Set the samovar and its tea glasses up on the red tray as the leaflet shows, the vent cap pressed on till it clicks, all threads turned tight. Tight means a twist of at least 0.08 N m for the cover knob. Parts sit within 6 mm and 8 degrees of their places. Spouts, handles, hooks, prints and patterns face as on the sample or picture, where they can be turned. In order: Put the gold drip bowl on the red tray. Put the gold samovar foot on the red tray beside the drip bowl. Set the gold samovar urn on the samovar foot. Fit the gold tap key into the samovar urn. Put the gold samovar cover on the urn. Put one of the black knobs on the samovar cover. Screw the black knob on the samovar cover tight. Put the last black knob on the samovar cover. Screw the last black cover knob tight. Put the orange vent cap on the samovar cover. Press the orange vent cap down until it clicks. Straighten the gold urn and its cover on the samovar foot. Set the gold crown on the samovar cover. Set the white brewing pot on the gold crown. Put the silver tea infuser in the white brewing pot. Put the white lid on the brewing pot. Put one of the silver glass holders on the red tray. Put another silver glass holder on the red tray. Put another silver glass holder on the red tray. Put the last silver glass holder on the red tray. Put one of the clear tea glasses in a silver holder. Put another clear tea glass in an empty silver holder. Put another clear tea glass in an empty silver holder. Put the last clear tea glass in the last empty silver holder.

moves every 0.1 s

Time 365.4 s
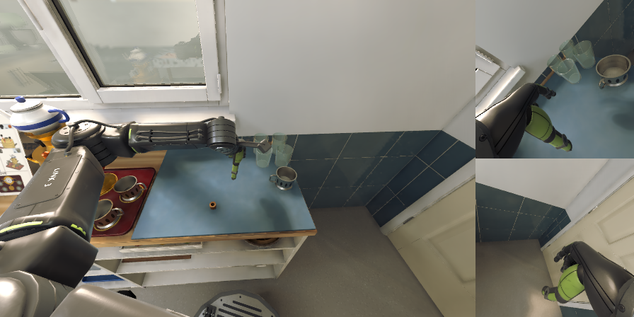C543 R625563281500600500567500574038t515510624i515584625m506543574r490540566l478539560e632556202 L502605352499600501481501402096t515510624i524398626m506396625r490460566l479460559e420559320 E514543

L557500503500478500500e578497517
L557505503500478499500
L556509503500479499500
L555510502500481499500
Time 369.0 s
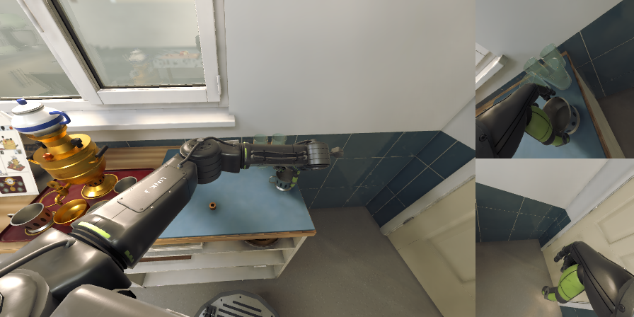C543 R625564281500600500567500574038t515510624i515584625m506543574r490540566l478539560e631557202 L545623356500600500530500405080t515499624i524396625m506412625r490460566l479460559e477569318 E514543

Lt501480500i499510503m500507499r500500497l500500498
Lt501468497i499515503m500513498
Lt501470496i499514502m500517497r500500497l500500497
Lt501471496i499513501m500522496r500500497
Lm500523496r500500497l501499498
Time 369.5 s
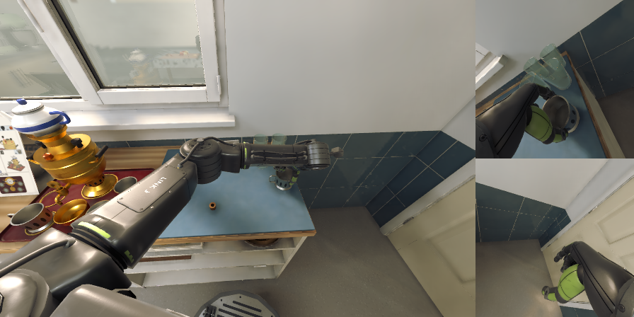C543 R625564281500600500567500574038t515510624i515584625m506543574r490540566l478539560e631557202 L545623356500600500530500405068t516491625i523407627m506410625r490460562l479460556e477569318 E514543

Lr500500497l501499498
Li500509501r500500497l500499498
Lt500471496l500500498 E502500
Lt499471495r500499497l500500498 E519498
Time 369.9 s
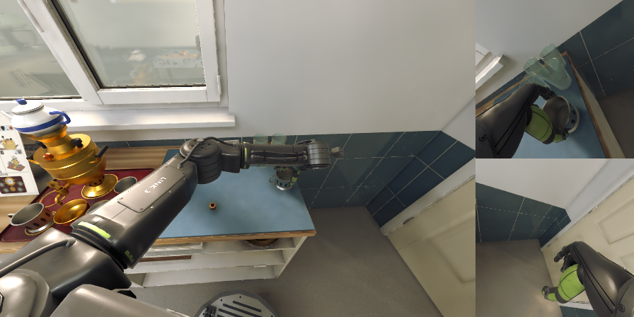C543 R625564280500600500567500574038t515510624i515584625m506543574r490540566l478539560e631557202 L546623356500600500530500404067t516491625i524408627m506411625r490460559l479459553e477569318 E514543

E546495
E572491
Lr499499499l500499499 E583490
E571491
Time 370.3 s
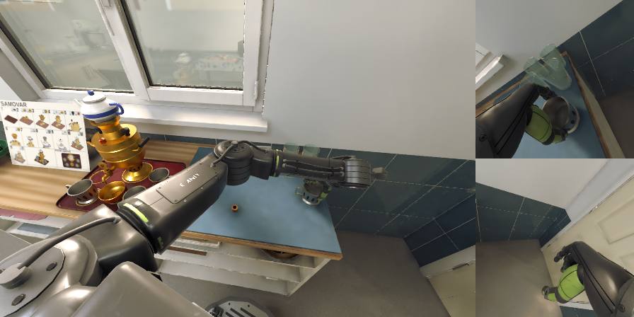C542 R634565249500600500583500556038t515510624i515584625m506543574r490540566l478539560e621557171 L575624341500600500506500400067t515491624i524408627m506411625r490459557l479459552e499570321 E528541

hold
Lt501471496r500499499
hold
hold
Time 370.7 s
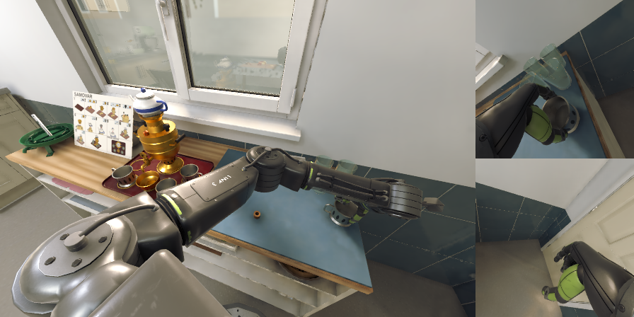C541 R635565228500600500590500543038t515510624i515584625m506543574r490540566l478539560e611558153 L591624328500600500491500400067t515491624i524408627m506411625r490458556l478458551e513570320 E537540

hold
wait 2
L489491502
L478483504
L462480507e471490527
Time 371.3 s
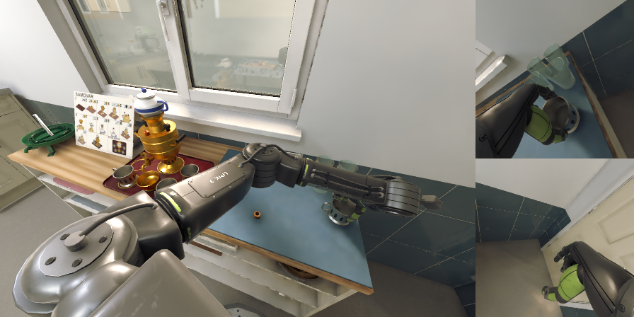C541 R635565228500600500591500542038t515510624i515584625m506543574r490540566l478539560e610558153 L587621329500600500490500400067t515491624i524408627m507411625r490458556l478458551e509569324 E537540

L450481508e460489532
L442482510
L440481511
L440481511499501500500e449487524
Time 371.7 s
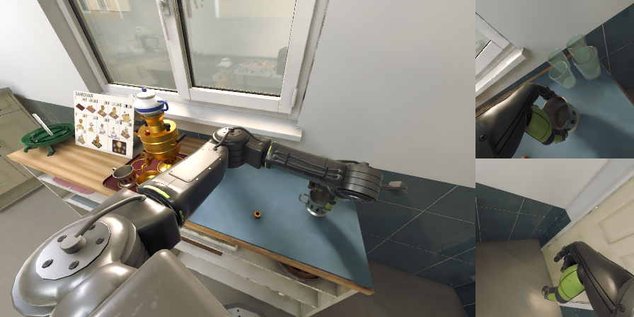C541 R635565228500600500591500542038t515510624i515584625m506543574r490540566l478539560e611558153 L564614332501600501490501400067t515491624i524408627m507411625r490458556l478458551e490565336 E537540

L440481510e445479521
L439481510e445478516
L439481510500501501500t502471496i498508501r500499500
L439481510
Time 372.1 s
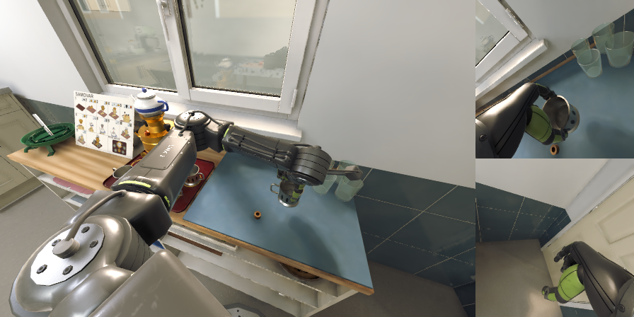C541 R636565228500600500591500542038t515510624i515584625m506543574r490540566l478539560e611558152 L539606336501600500489500401067t515491624i524408627m507411625r490457556l478458551e466558343 E537540

L440480511
L440481511499501501500
L440482511
L439481511e429493481
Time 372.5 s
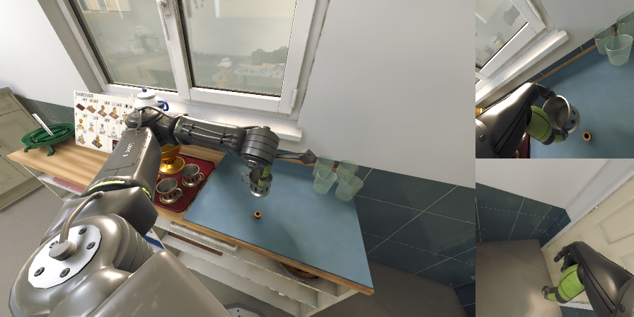C541 R636565228500600500591500542038t515510624i515584625m506543574r490540566l478539560e611558152 L514598340501600500487500401067t516491624i523407627m506411625r490457556l478458551e438556341 E537540

L440481510e431495474
L440481511500501501500e431497465
L441482511
L440482510500501500500
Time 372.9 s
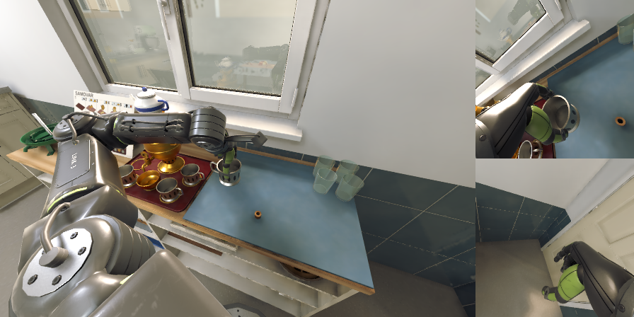C541 R636565227500600500591500542038t515510624i515584625m506543574r490540566l478539560e611558153 L488590344500600500486500401067t516491624i523407627m506411625r490457556l478458551e409554326 E537540

L441480511
L440481511e454510446
L441482511500501501500e463509447
L441482511
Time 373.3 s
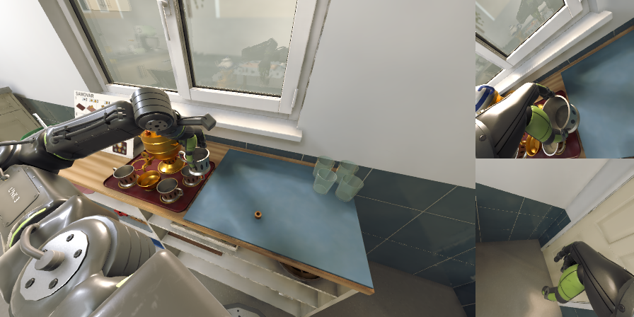C541 R636565228500600500591500542038t515510624i515584625m506543574r490540566l478539560e612558153 L466584348501600500485500401067t516491624i523407627m506411625r490457556l478458551e389559303 E537540

L441482511
L441482512500501500500t500471496i500508501
L442483514e490510469
L442485515e494511478
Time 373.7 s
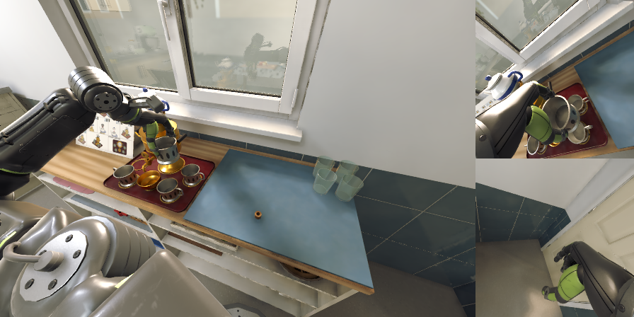C541 R636565228500600500591500542038t515510624i515584625m506543574r490540566l478539560e612558153 L437576353501600500484500401067t516491624i524407627m506411625r490457556l478458551e383564285 E537540

L442487517e497508486
L443489520500501501500
L443491524
L445495527
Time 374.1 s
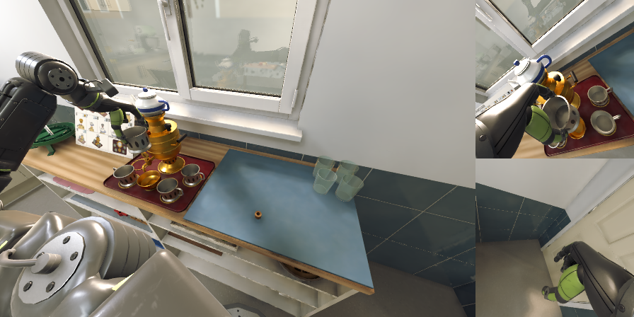C541 R636565228500600500591500542038t515510624i515584625m506543574r490540566l478539560e612558153 L412571361501600500483500401067t515491624i524407627m506411625r490457556l478458551e382565281 E537540

L446498529501501501500e503497513
L449502533
L452507536500501501500
L456516538
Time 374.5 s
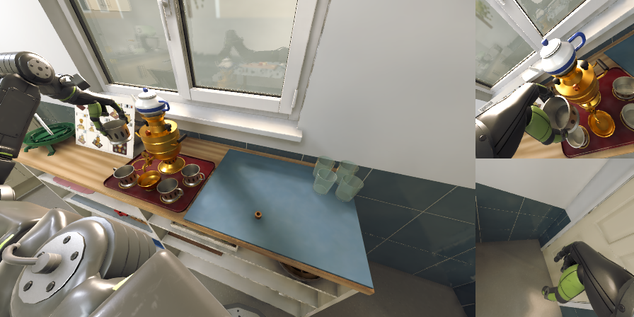C541 R636565228500600500591500542038t515510624i515584625m506543574r490540566l478539560e612558153 L392572372501600500482500402067t515491624i524407627m506411625r490457556l478458551e383563288 E537540

L461525538500501502500
L471537535
L482547531
L492554526
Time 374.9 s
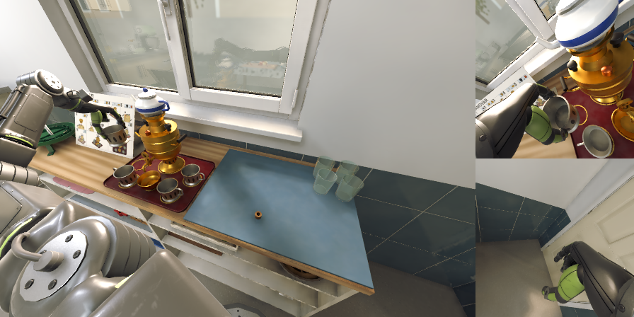C541 R636565228500600500591500542038t515510624i515584625m506543574r490540566l478539560e612558152 L375588388501600499481500402067t515491624i524407627m506411625r490457556l478458551e387561297 E537540

L500557522
L505557518
L507554516
L506546512
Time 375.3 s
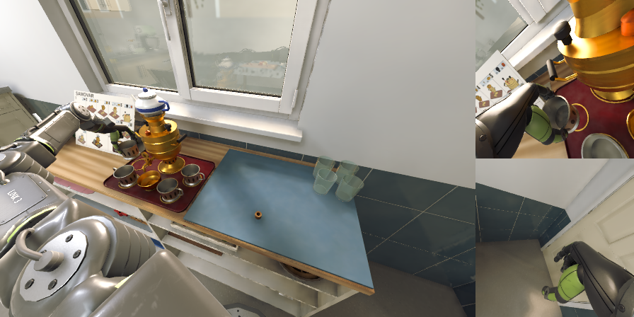C541 R636565228500600500591500542038t515510624i515584625m506543574r490540566l478539560e612558152 L375612396501600500481500402067t515491624i524407627m506411625r490457556l478458551e390562302 E537540

L505534508
L504518504
hold
L502499500
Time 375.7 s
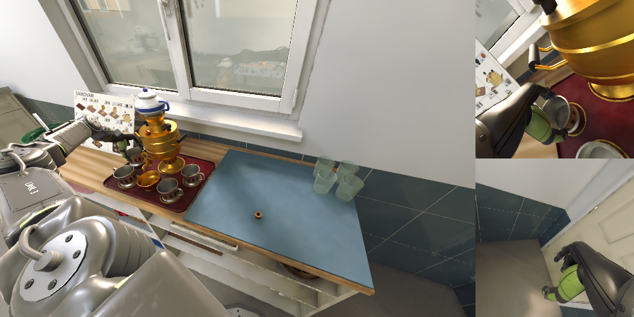C541 R636565228500600500591500542038t515510624i515584625m506543574r490540566l478539560e612558152 L375622398500600500481500402067t515491624i524407627m506411625r490457556l478458551e391562305 E537540

hold
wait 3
L502498500
L504498500
hold
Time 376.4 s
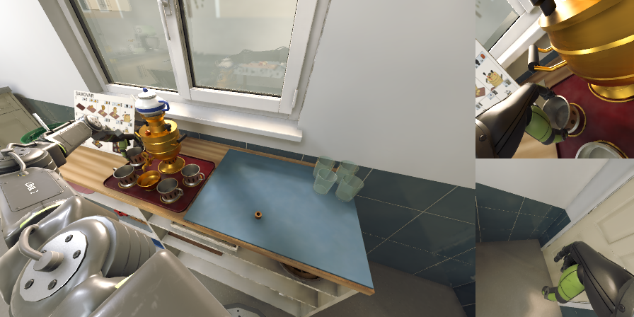C541 R636565228500600500591500542038t515510624i515584625m506543574r490540566l478539560e612558152 L376622398500600500481500402067t515491624i524407627m506411625r490457556l478458551e391562305 E537540

hold
hold
L503501499501501500500e499505494
L505503498502501501500
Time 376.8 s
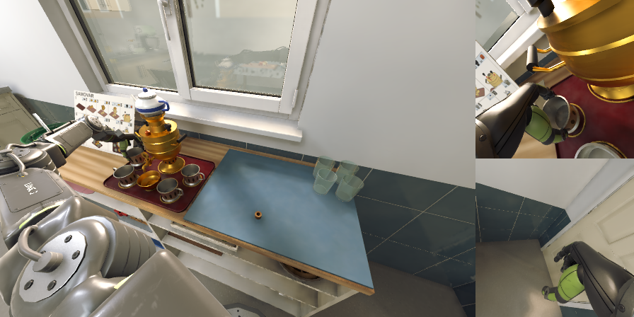C541 R636565228500600500591500542038t515510624i515584625m506543574r490540566l478539560e612558152 L376622398500600500480500402067t515491624i524407627m506411625r490457556l478458551e391563304 E537540

L504505498503500501500
L502507498502500500500
L501506499
L501504500
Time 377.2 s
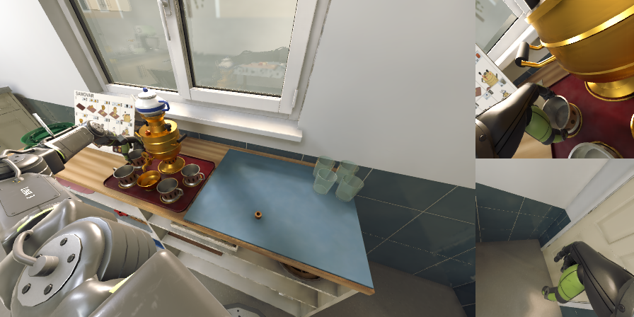C541 R636565228500600500591500542038t515510624i515584625m506543574r490540566l478539560e612558152 L377625398500600503480503402067t515491624i524407627m506411625r490457556l478458551e390564302 E537540

hold
hold
Lt499471496
hold
